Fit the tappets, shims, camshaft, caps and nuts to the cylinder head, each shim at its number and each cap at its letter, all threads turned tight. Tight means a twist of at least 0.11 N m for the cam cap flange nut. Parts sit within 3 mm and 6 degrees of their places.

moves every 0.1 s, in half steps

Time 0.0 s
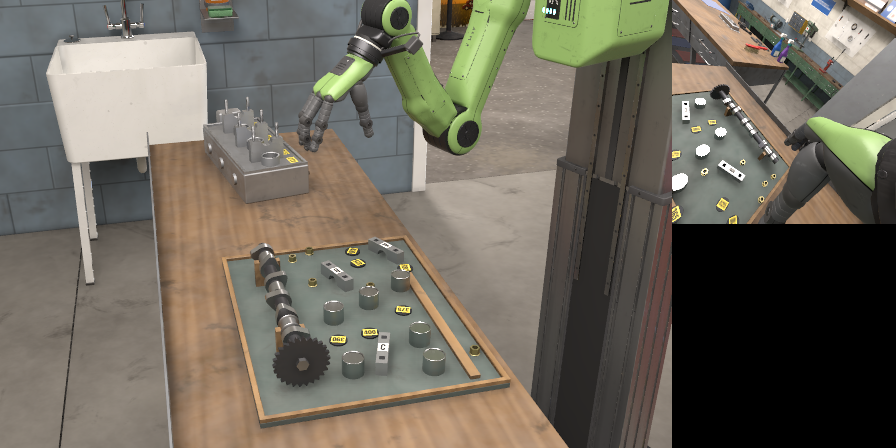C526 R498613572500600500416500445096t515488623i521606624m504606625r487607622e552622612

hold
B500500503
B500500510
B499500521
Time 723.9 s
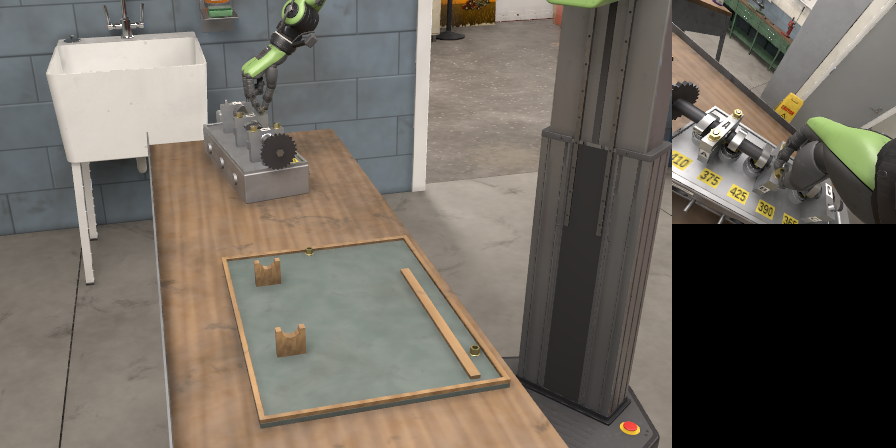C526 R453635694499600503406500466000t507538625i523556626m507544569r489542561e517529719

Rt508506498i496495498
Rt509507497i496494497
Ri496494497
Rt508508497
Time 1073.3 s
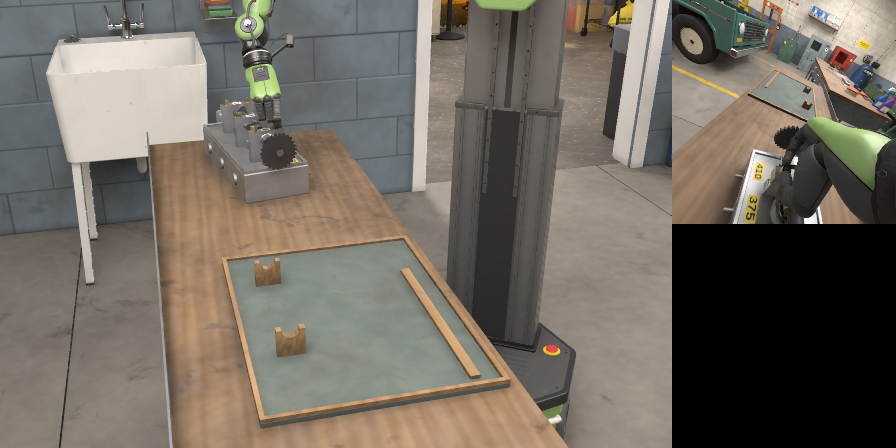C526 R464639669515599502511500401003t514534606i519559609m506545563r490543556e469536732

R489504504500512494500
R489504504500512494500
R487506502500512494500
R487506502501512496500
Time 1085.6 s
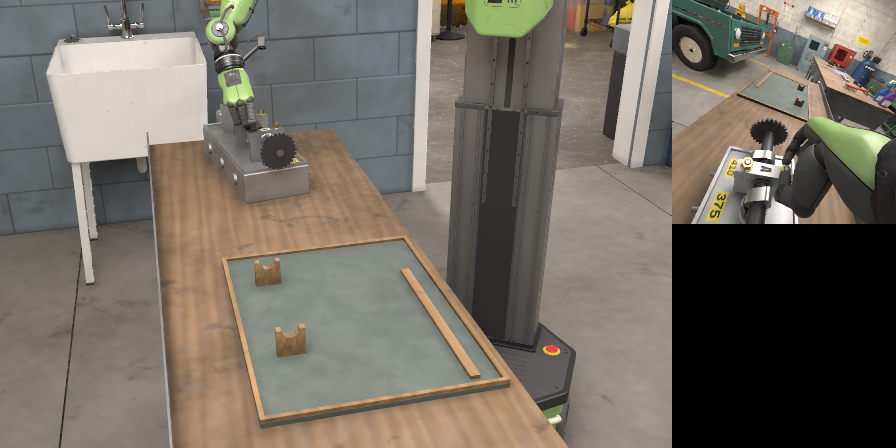C526 R452639664522597502511500401003t516534606i519558609m507545563r489543555e469544726

hold
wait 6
R492504503500504500500
Rt505514493i502486491
R493504502t502505498i501495497
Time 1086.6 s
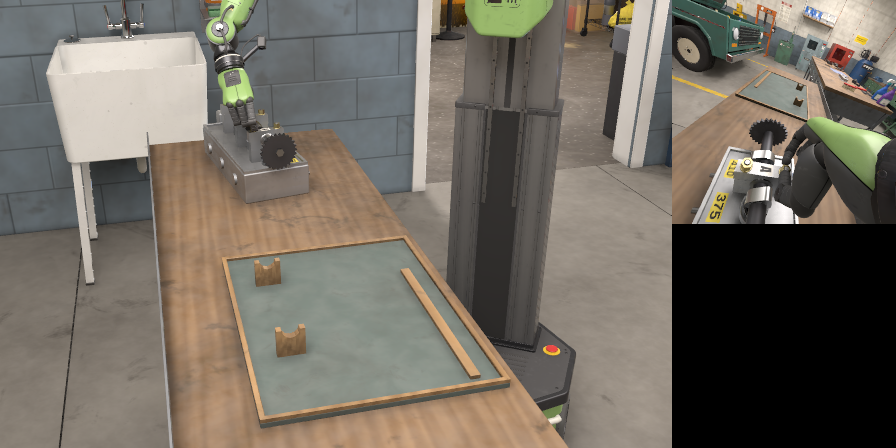C526 R451639664522597502510500400002t517534606i520558609m507545563r489543555e469544726

R495504503501502498500t499499500i499501500
Rt499497500i498502500
R496502502t499495501i499503500
Rt500495501i500504500
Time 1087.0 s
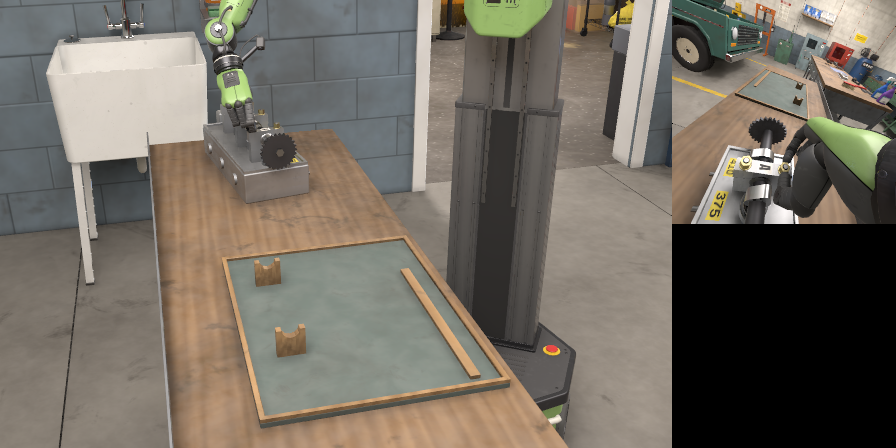C526 R451640664523597502509500400007t516531606i519562609m507545563r489543555e469544726

Ri499506499m500499505r500498504
Rt501498500m500498507r501497506
Ri499502499m500499509r501498508
Rt501500500i499499500
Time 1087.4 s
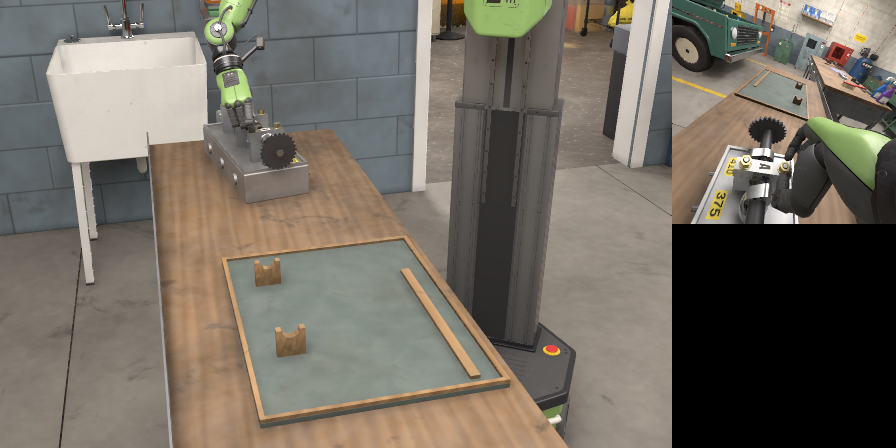C526 R451640664523597502509500400011t516529607i518566608m507543571r490540562e469544726

Rt501500500m500501504r500500505
hold
Rm500500502
hold
R500492500e500494503
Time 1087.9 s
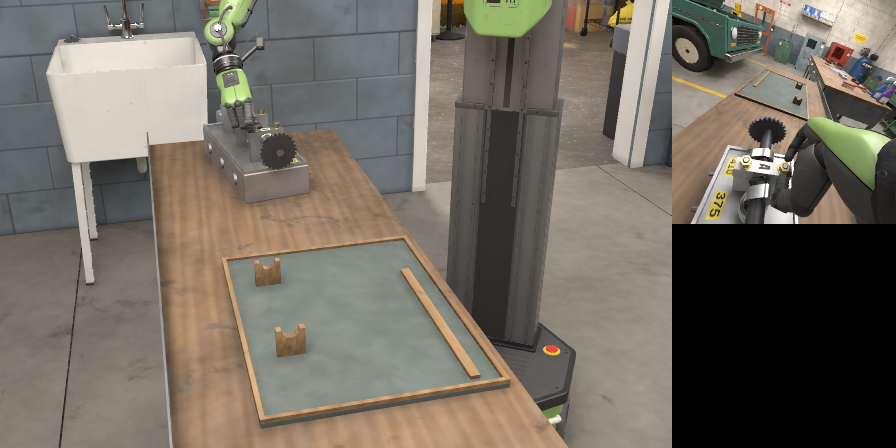C526 R451640664523597502509500400011t517529607i517565608m507543574r490540566e469544726

R500480500e500480503
R502466501e500466503
R502454501e500458503
R502444501e500452500
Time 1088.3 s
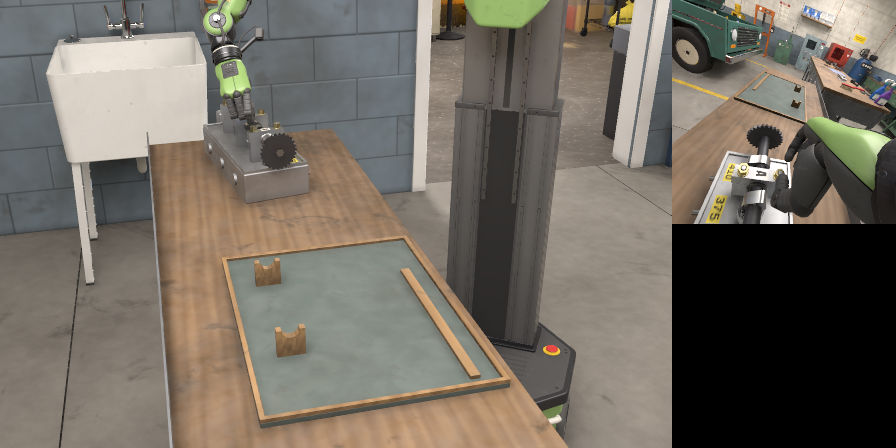C526 R450635664523597502509500400011t517529607i517565608m507543574r490540566e469538726

R502442501e500452500
R503446500e500454500
R502452501e500456500
R503452503e499456502
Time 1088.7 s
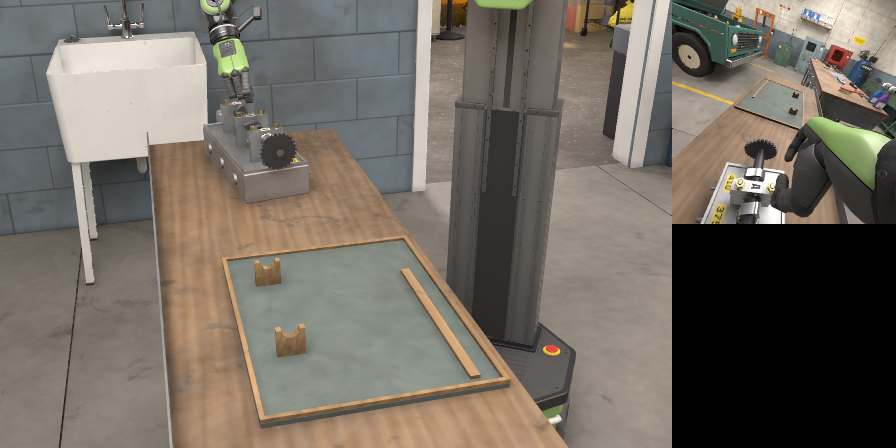C526 R450622664524597502509500400011t517529607i517565608m507543574r490540566e469527726

R503452503e500456503
R503450503e500456503
R503452503e500456500
R502452501e500456500
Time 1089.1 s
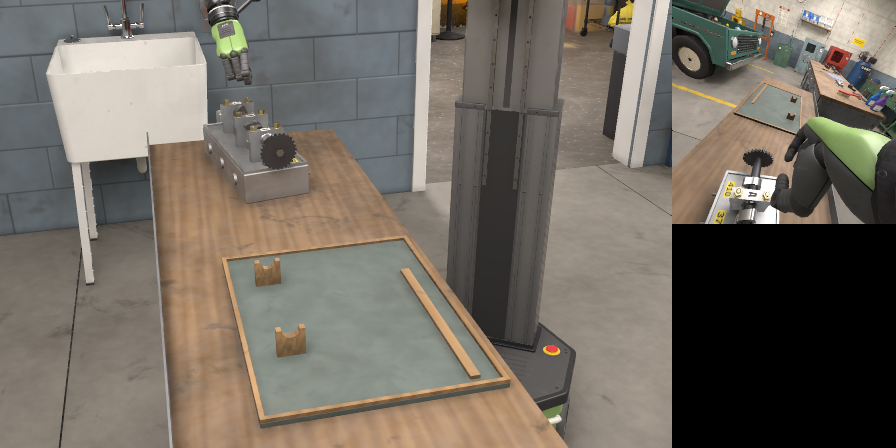C526 R450612664524597502509500400011t517529607i517565608m507543574r490540566e469518726

R502458501e500456503
R502470501e500464503
R503486503e500482503
hold
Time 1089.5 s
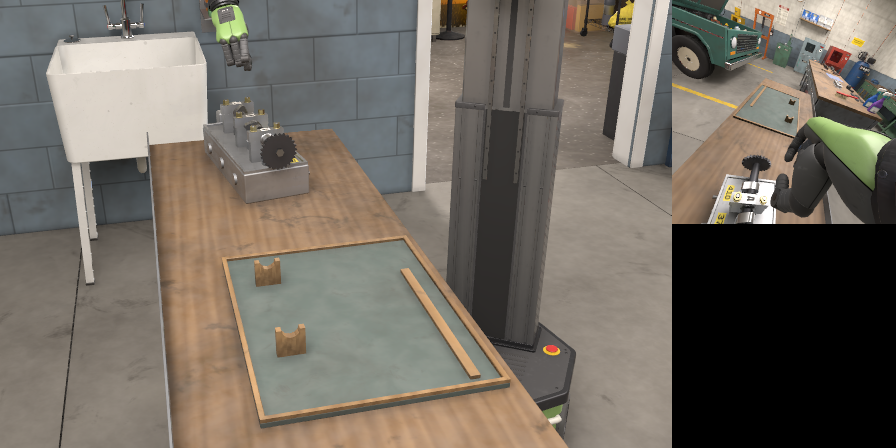C526 R451606664523597502509500400011t517529607i517565608m507543574r490540566e469510726

hold
R500500497t500497500i500502500
Rt499490500i499511499
Rt498484506i498519508
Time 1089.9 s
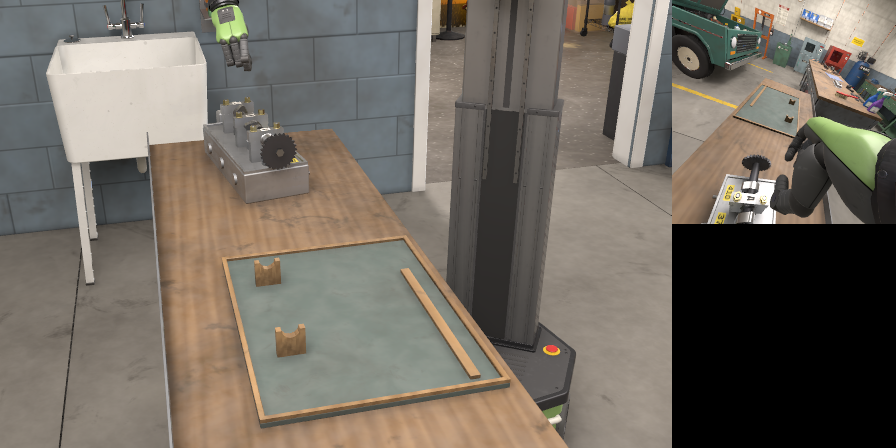C526 R451606664523597502509500400015t517526607i517568608m507543574r490540566e469510726

Rt497486508i498516508
Rt498490507
hold
Rt500497502
